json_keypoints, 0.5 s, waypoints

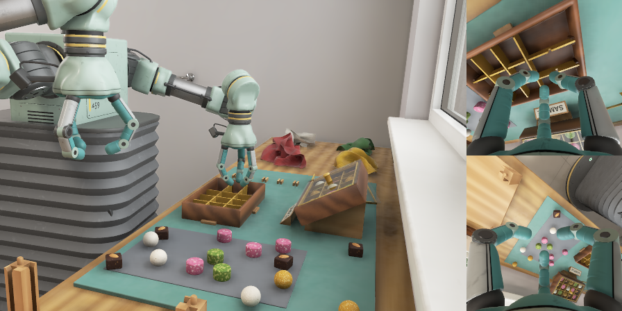R 318 -420 230, 0 1 -100, 0 100 1, 44, tips 0 -30 132, 26 15 132, -26 15 132. L 452 55 74, 1 -1 -100, -5 100 -1, 21, tips 0 18 146, 16 -9 147, -16 -9 147. Base. Camera 676 -999 384, -22 95 -22, 97 23 4
{"right": {"points": [317.2, -421.4, 350.0, 317.6, -452.4, 229.7, 317.6, -388.5, 230.3], "thumb": [0.0, -30.2, 132.5], "index": [25.8, 15.0, 132.3], "middle": [-25.8, 15.0, 132.3]}, "left": {"points": [450.1, 55.3, 193.9, 450.8, 74.8, 73.7, 452.7, 34.3, 74.0], "thumb": [0.0, 18.2, 146.3], "index": [16.4, -8.8, 146.6], "middle": [-15.6, -8.9, 146.7]}, "base": [0.0, 0.0, 0.000]}

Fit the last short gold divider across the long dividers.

{"right": {"points": [317.5, -420.9, 350.4, 317.9, -452.1, 230.1, 317.9, -387.8, 230.6], "thumb": [0.0, -30.5, 132.7], "index": [25.6, 14.9, 132.4], "middle": [-25.6, 14.9, 132.4]}, "left": {"points": [530.0, 148.6, 196.1, 518.8, 164.2, 75.9, 544.0, 132.4, 76.3], "thumb": [0.0, 18.3, 146.3], "index": [16.1, -8.8, 146.6], "middle": [-15.8, -8.9, 146.7]}, "base": [0.0, 0.1, 0.000]}
